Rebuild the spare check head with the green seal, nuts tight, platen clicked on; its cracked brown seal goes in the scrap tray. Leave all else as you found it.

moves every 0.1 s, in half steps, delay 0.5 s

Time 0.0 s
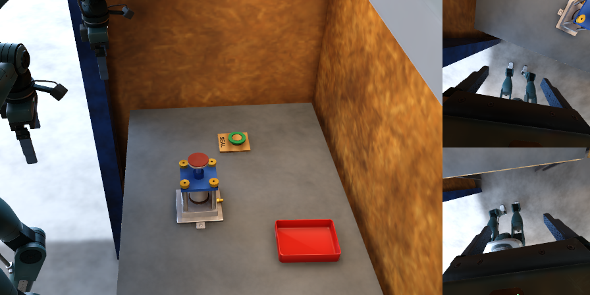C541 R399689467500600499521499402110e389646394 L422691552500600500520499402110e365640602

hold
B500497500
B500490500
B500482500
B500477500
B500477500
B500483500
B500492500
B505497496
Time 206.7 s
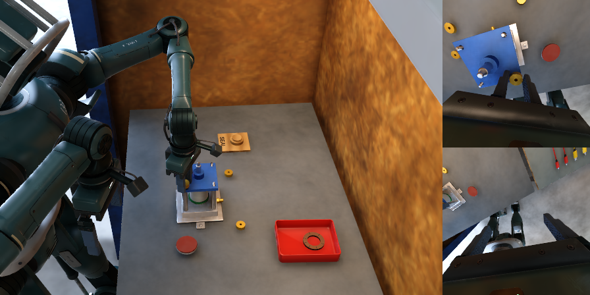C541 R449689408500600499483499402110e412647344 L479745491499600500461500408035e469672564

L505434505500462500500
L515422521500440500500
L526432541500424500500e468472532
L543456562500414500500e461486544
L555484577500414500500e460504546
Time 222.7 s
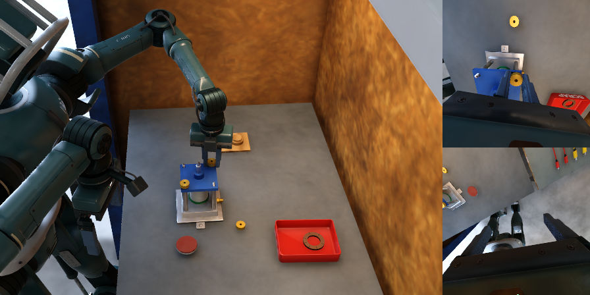C541 R449689408500600499483499402110e413647343 L497745513500600500595500470023e459673576

L499498496499618502500
L500498498499618502500
L500498498500616502500
L500498498500616502500e501494498
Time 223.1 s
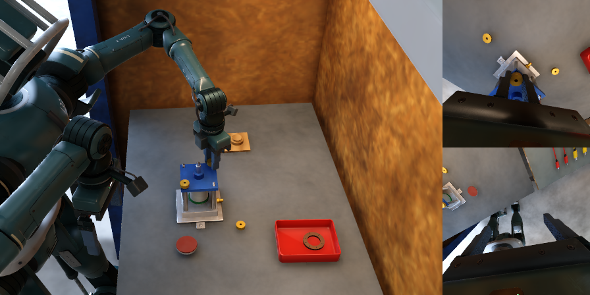C541 R449689408500600499483499402110e412647343 L497745513500600500540500409023e459673576

L500498498500590502500
L500498498500546500500
hold
hold
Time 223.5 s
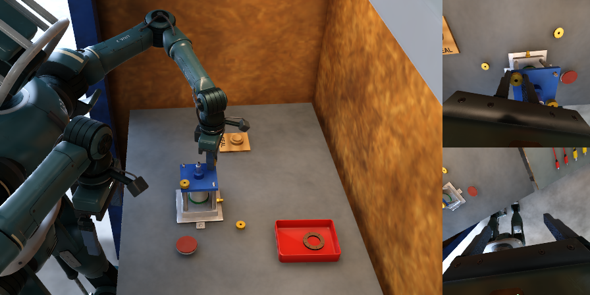C541 R449689408500600499483499402110e412647343 L497745512500600500448500415023e459674576

L500498498500500500511
hold
hold
hold
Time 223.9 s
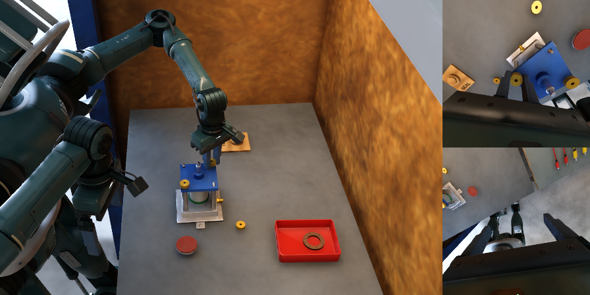C541 R449689408500600499483499402110e412647344 L497745512500600500424500435023e459673576

L500502502500492500500
L500502502500452500500
L500500500500408500500
L500500500500388500500
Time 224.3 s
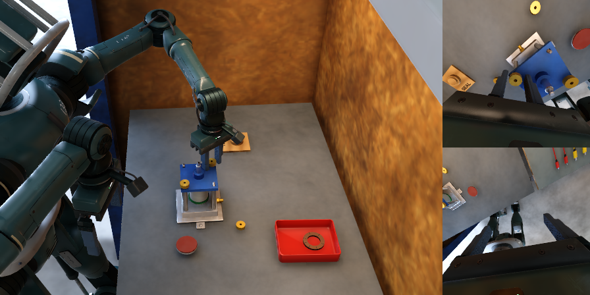C541 R449689407500600499483499402110e412647344 L497745512500600500424500435034e459673576

L500500500500384500500e500494500
L500500500500384500500
L500500500500384500500
L500500500500386500500
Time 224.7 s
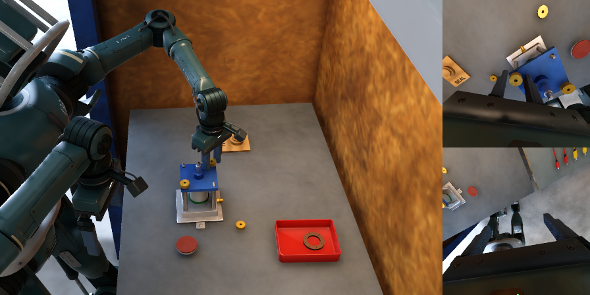C541 R449689408500600499483499402110e412647344 L497745512500600500450500413034e459674576

L500500500500386500500e501498498
L500500500500384500500
L500500500500384500500
L500500500502384500500e500494500
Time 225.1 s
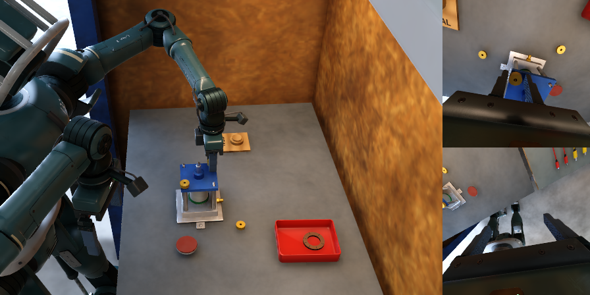C541 R449689408500600499483499402110e412647344 L497745512500600499543500410034e459673576

L500500500502384500500
L500500500500384500500
L500500500500384500500e500500500
L500500500500386500500
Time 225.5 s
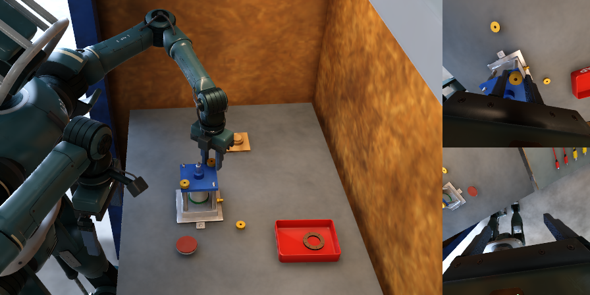C541 R449689408500600499483499402110e412647343 L497745512499600499593500463034e459673576

L500500500500386500500
L500500500500384500500e500492498
L500500500502384500500
L500498498502384500500
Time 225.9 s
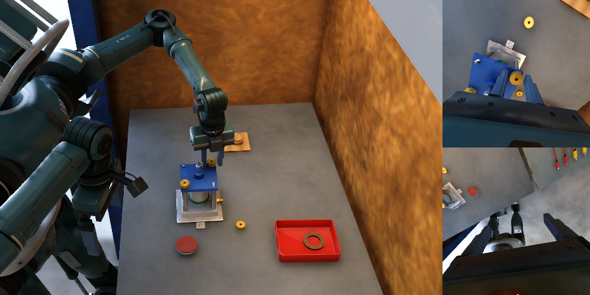C541 R449689408500600499483499402110e412647343 L497745512499600500589501546034e459673576

L500500500502386500500
L500500500500384500500
L500500500500392500500e500496500
L500500500500432500500
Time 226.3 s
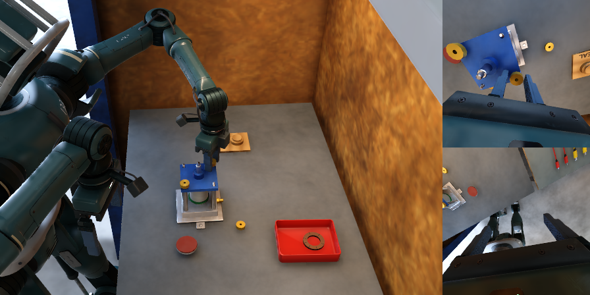C541 R449689408500600499483499402110e412647344 L497745512499600499523501597034e459672576

hold
hold
L500500500500500500500
hold
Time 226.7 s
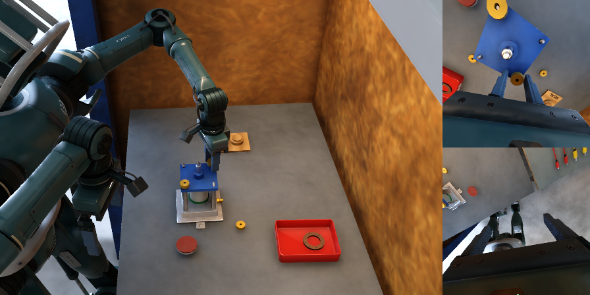C541 R449689408500600499483499401110e412647344 L497745512499600499443500582034e459672576

hold
L500500500500500500466
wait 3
L501500498500508500500
L501500498500548500500
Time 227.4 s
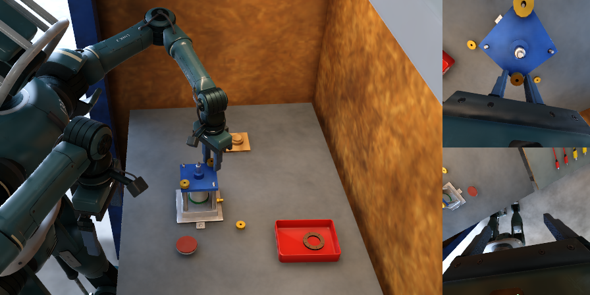C541 R449689408500600499483499402110e412647344 L497745512499600499435500576034e459672576

L501500498500592500500
L501500498500612500500
L501500498498616500500e500498500
L501500498498618500500
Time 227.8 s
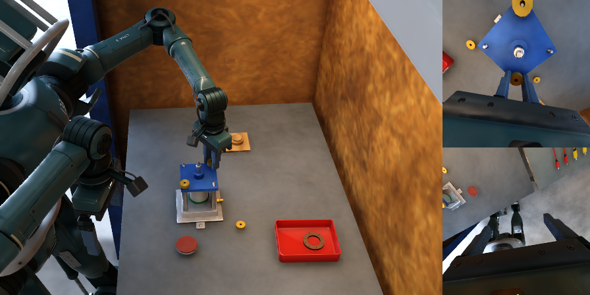C541 R449689408500600499483499402110e412647344 L497745513499600500436500577023e459672576

L501500498498618500500
L501500498498618500500
L501500498498616500500e500500500
L501500498498616500500
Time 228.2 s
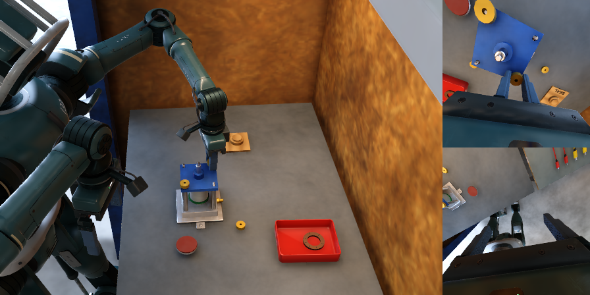C541 R449689408500600499483499402110e412647344 L497745513499600500494500600023e459672576

L501500496499618502500
L501500496499618502500e501496498
L501500496499616502500
L501500496499616502500
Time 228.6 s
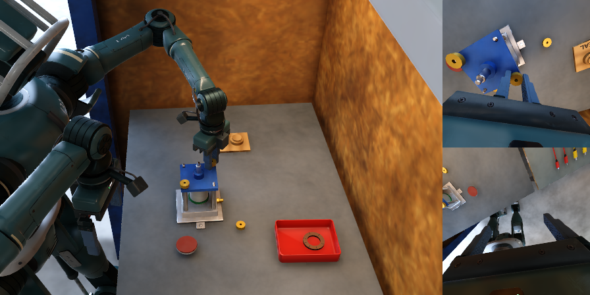C541 R449689408500600499483499402110e412647344 L497745513500600500572500570023e459673576

L501500496499618502500
L501498496499618502500e502502500
L501498496499618502500
L501498496499616502500e501498498
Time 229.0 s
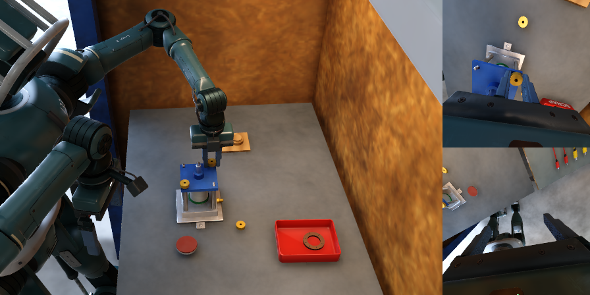C541 R449689408500600499483499402110e412647344 L497745513500600500598500481023e459673576

L500498498499616502500
L500498498499618502500
L500498498499618502500e501494498
L500498498498616500500
